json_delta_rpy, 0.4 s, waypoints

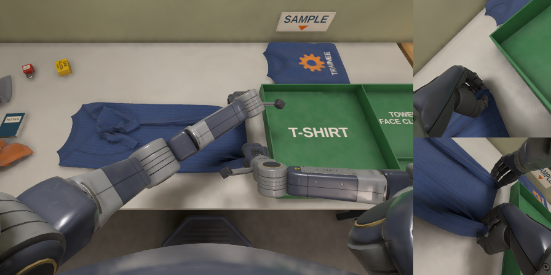R 348 -136 16, 1 0 -100, 100 0 1, 6, tips 17 43 119, 21 64 123, 4 66 123, -13 66 122, -28 68 109. L 560 -137 15, 0 0 -100, -100 0 0, 9, tips 16 -41 120, 21 -63 124, 4 -66 124, -12 -66 122, -27 -68 110. Base. Head 0 62. Camera 97 -1 681, 47 0 -88, 0 -100 0

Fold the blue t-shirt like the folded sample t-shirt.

{"right": {"position": {"x": 2.0, "y": 0.0, "z": -4.0}, "rotation": {"roll": 0.1, "pitch": 0.7, "yaw": 0.0}, "grip": 0.00, "thumb": {"thumb_x": 1.0, "thumb_y": 9.0, "thumb_z": -2.7}, "index": {"index_x": 0.1, "index_y": -10.5, "index_z": -1.9}, "middle": {"middle_x": 0.0, "middle_y": -5.9, "middle_z": -0.8}, "ring": {"ring_x": 0.0, "ring_y": -5.3, "ring_z": 0.0}, "little": {"little_x": 0.0, "little_y": -4.7, "little_z": 0.0}}, "left": {"position": {"x": -4.0, "y": 0.0, "z": -4.0}, "rotation": {"roll": 0.2, "pitch": -0.2, "yaw": 0.0}, "grip": 0.00, "thumb": {"thumb_x": 1.0, "thumb_y": -11.3, "thumb_z": -3.8}, "index": {"index_x": -0.1, "index_y": 10.1, "index_z": -2.0}, "middle": {"middle_x": 0.9, "middle_y": 6.4, "middle_z": -1.1}, "ring": {"ring_x": 0.0, "ring_y": 4.0, "ring_z": 0.0}, "little": {"little_x": 0.0, "little_y": 4.2, "little_z": -1.0}}, "base": {"forward": -0.1, "left": -0.1, "turn_left": 0.0}}
